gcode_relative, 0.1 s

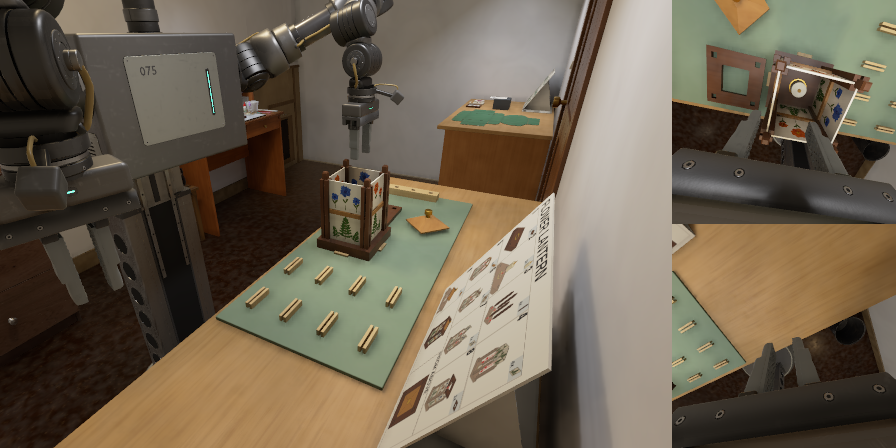R 490 -389 1086, 0 0 -100, -18 -98 0, 22. L 423 276 1049, 0 -1 -100, 8 -100 1, 56. Base. Camera 866 -509 1312, -49 74 -46, 84 55 -1

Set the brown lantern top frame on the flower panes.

T2 G91 G1 X-4.3 Y22.1 Z-8.2 A0.0 B0.0 C0.0 S59.0
